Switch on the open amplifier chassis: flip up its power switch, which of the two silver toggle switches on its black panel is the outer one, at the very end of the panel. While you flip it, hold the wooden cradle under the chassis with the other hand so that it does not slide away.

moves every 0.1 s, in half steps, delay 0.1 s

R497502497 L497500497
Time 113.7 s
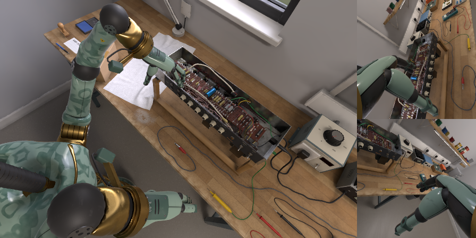C562 R501602253500600500600500501081t513490603i518589604m503590605e448596225 L498603332500600500400500499081t513510603i518411604m503411605e441601341

Rt504503501i501503499m500501500
Rt524517502i503513494m500509499
Rt545545492i507522486m501523493
Rt543570475i509526480m501534484
Rt525565469i508522480m501531480
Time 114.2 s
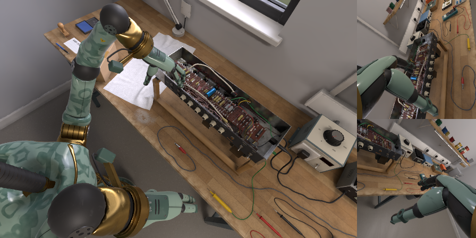C562 R501602253500600500600500501077t547515603i522604597m504605602e448596225 L498603331500600500400500499081t513510603i518411604m503411605e441601341

Rt503544477i505515484m501519483
Rt494520489m501509490
Rt494509496
Rt497505497i500501498m500499502 Lt500499500i500501500m500501500
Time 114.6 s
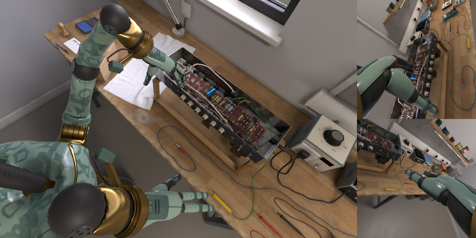C562 R501602253500600500600500501044t560570575i528621581m505631583e448596225 L498603331500600500400500499081t513510603i518411604m503411605e441601341

R502508501495496496500i499495506m500489512 L491504508497498497500t500491501i500509501m500509500
R509520505486488491500i499492508m500490511 L483512526490494491500t500489501i500513501m500512500
R516532509478482489500m500491509 L475522544484490486500t500486501i500514501m500512500
R525540515475480485500i499493506m500487509 L465530554480490485500t500488500i500511500m500512500
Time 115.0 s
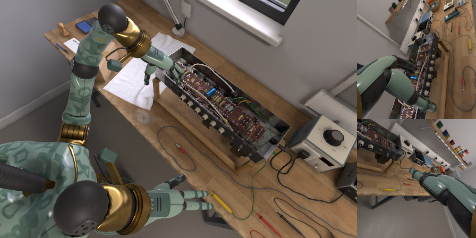C562 R503605254504600493600497507033t558573573i527615587m505623592e448596223 L496605335504600495400504496068t513501604i518422605m503420605e436606349

R530546516473478485500i498486509m500486509 L460534556479490487500t500494500i500503500m500502500e472570571
R532546513473478485500i499493505m500494504 L459536554479490487500t501480498i500512499m500507499e481580563
R533546509473478485500t499501499i500495503m500493504 L458538551479488487500t500497500i500501500m500501500e480582554
R534548507474476483500t498501499i498487506m500484507 L455540546479488487500t501484498i500511499m500508499e479582544
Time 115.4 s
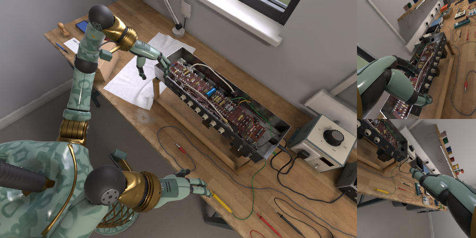C562 R511615257517595474596489524021t558573573i526604595m505611601e449597221 L488612348517596480402514487043t513486604i518433605m504428605e430622364

R534546507474476483500t498502499i497481508m500476509 L453542546478488489500t499507500i500497500m500502500e476582534
R534546507476478484500t496503499i497482507m500478507 L455544546480486491500i500497500m500501500e473578525
R533546509476478484500t501499501i501504498m500508497 L457546547480486491500
R534546507476476484500t502498501m500515495 L458550545480486491500
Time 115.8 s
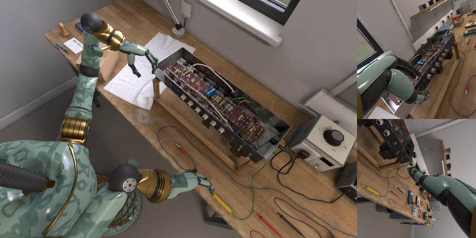C562 R519625259534585461589484543000t555576572i523586603m505588610e452598220 L479622358528590467405520474044t513489604i518432605m504431605e424640370

R535546508476476484500 L459552541480484491500e463574504
R536546506477478482500 L461552540479484493500e453566497
R537546504477478482500 L463556541479482493500
R539544504477478482500 L468558540479482493500
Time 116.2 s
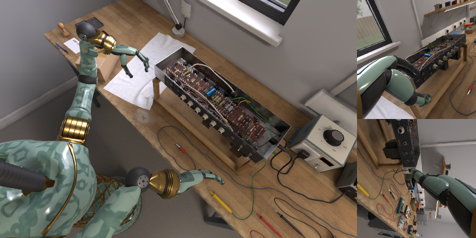C562 R528634261552572453578483561014t557574573i525597598m505604604e456601221 L471633368539581457411521460048t512491604i518431605m504431605e414656369

R540544507475476481500 L473560537481482494500e456560479
R540542507475476481500 L477562537481482494500e459554476
R540542507477478482500 L484564537480480496500
R540540505477478480500 L491566535480478496500
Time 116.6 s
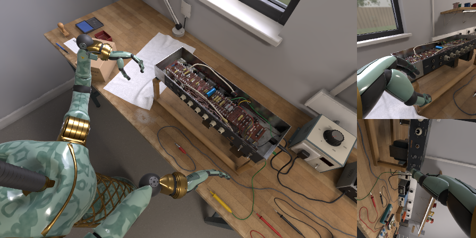C562 R539644263570552452562487577015t557574573i526598598m505604604e461605224 L466648377551570450420517443048t512491604i518431605m504431605e406668364

R542540508477476480500 L498568533480478496500
R542538508477478480500 L504568531480476496500
R543538510477478480500 L513566530482476496500
R543536510477478480500 L518566527483474494500
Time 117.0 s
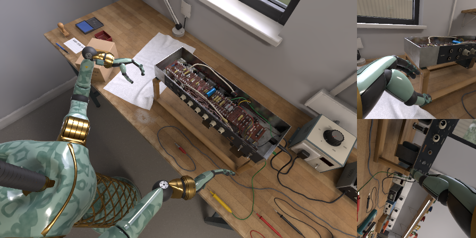C562 R548651265583535457549493587015t557574573i526598598m505604604e468614227 L467661384560562450430511429048t512491604i518431605m504431605e402678358

R541532509475478479500 L522560524483474494500
R539526509475478479500 L523552518483474494500e489518482
R532518506479480480500 L521540513485478495500e485506489
R520512502486484485500 L514528509489484496500e490502492
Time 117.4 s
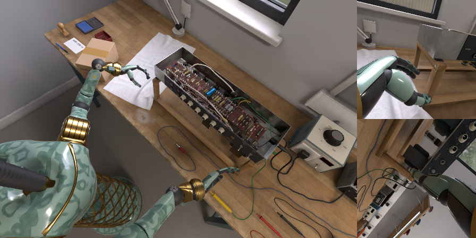C562 R558658268593515466533503594015t557574573i526598598m505604604e474624227 L473674389572553455445503416048t512491604i518431605m504431605e400683353

R510506501490490491500 L507514504494490498500e497500497
L500506500
L499500497500498500500
R497498497
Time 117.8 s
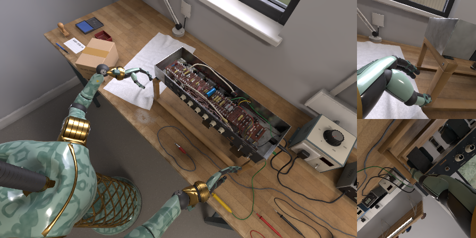C562 R561659269596508472528507596015t557574573i526598598m505604604e475627227 L475676391575550457450500413048t512491604i518431605m504431605e399683352

hold
hold
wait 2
R496498494 L495498496
hold
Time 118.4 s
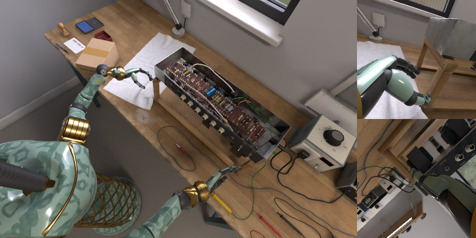C562 R561659269596508472528507596015t557574573i526598598m505604604e475626226 L475676391575550457451500413048t512491604i518431605m504431605e399683352

R495498496
hold
hold
L514510490t500495500i500504500m500504500e499496504
L532522481t500494500i500505500m500505500e495494503
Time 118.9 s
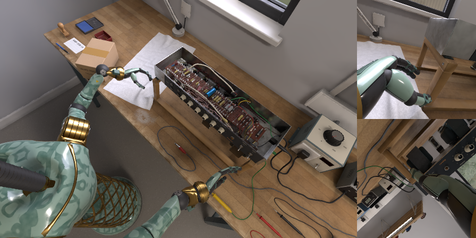C562 R561658269596508471528507596015t557574573i526598598m505604604e475626226 L475676390575550457451500413048t512491604i518431605m504431605e399683352

L537526477i500505500e496492505
L535524478t500496500i500505500m500505500e497490508
L528520480t500496500i500505500m500505500e499490508
L518514485i500505500e502492507
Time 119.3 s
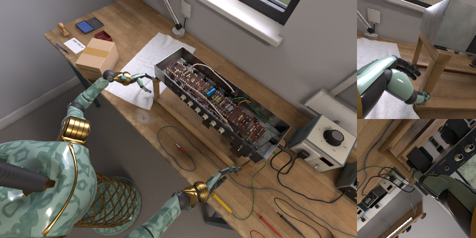C562 R561659269596508471528507596015t557574573i526598598m505604604e475626226 L484683386575550457451500413034t512485604i518438605m504438605e397681353

L509508490t500496500i500505500m500504500e502490507
L504504495i500505500m500504500e499490508
L501502496t500496500i500505500m500504500
Lt500496500i500506500m500504500
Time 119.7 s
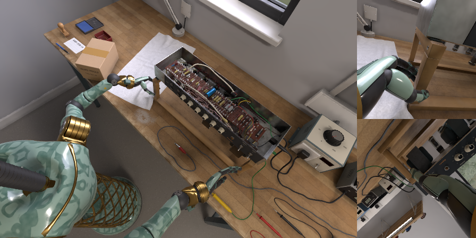C562 R561659269596508471528507596015t557574573i526598598m505604604e475626226 L486684385575550457451500413025t512481604i518444605m504442605e397680353

Lt500496500i500506500m500499500
L497498497t500496500i500501500m500499500
Lt500496500
Lt501487496i499512496m500506498
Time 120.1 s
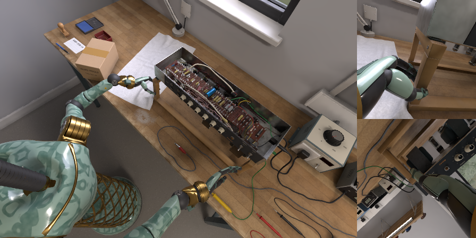C562 R561659269596508472528507596015t557574573i526598598m505604604e475626226 L486684385575550457451500413022t512478604i518445606m504442605e397680353

Lt503474489i499523491m500511496
Lt505464481i499530485m500515494
R498500499 Lt505465482
R506500506 Lt505464481i496528486
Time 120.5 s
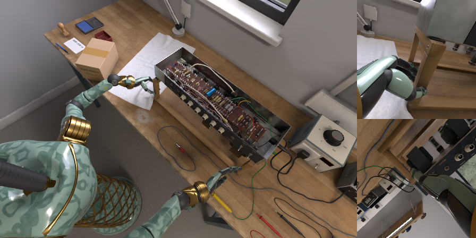C562 R561659269596508471528507596015t557574573i526598598m505604604e475626226 L486684385575550457451500413016t512475604i519447606m503444605e397680353

R516502516 Lm501514495
R522502524500502500500 Li499529485
R525502527
R522500524
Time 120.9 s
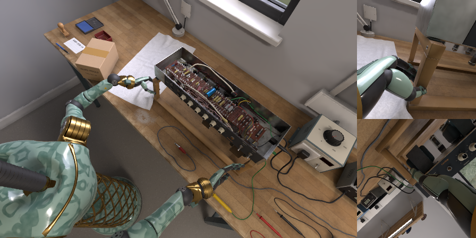C562 R566659273595508470529507595015t557574573i526598598m505604604e476633234 L486684385575550457451500413016t511475604i518447606m504444605e397680353

R515498518
R507498511
R499498504
R494498498
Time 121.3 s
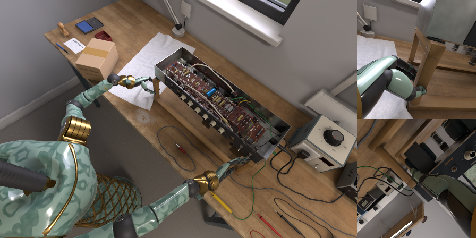C562 R570659277595508471529507595015t557574573i526598598m505604604e475639240 L486684385575550457451500413016t512475604i518447606m504444605e397680353

R493498496
R493492496
R493486496
R492482493
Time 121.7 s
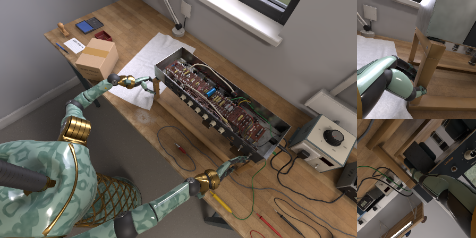C562 R570657278595508470529507595015t557574573i526598598m505604604e475640241 L486684385575550457451500413016t512475604i518447606m504444605e397680353

R490484492
R490484491
R489482490503500499500m497499500
R485484487
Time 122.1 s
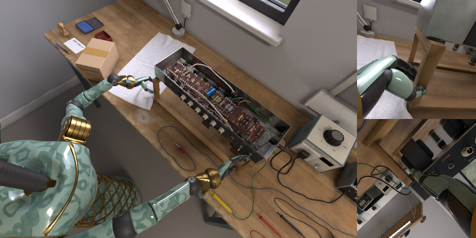C562 R570654278595508471529508595015t557574573i526598598m508605604e475636240 L486684385575550457451500413016t512475604i518447606m504444605e397680353

R484490486m496499500 Lt507465481m500514494
R483494482
R479496480m494499501
R475506479m494501500
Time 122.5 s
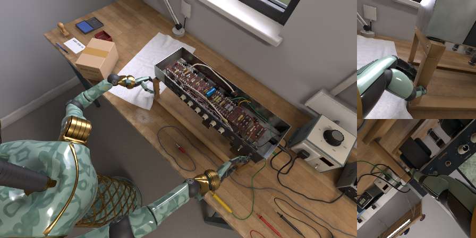C562 R567653275595508471529507596014t557574573i526598598m504604604e475630236 L486684385575550457450500413016t512475604i518447606m503444605e397680353

R474512477m499500500
R481508481m501500500 L497498497500500500500
Rm502500500
hold
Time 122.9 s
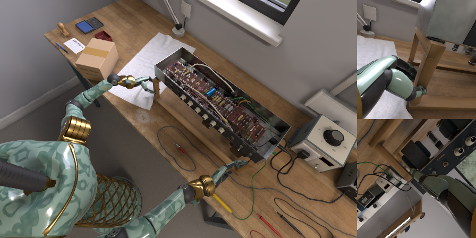C562 R564654272595508471529506596015t557574573i526598598m503604604e475627232 L486684385575550457450500413016t512475604i518447606m503444605e397680353

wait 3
R493500496
hold
hold
R496500494
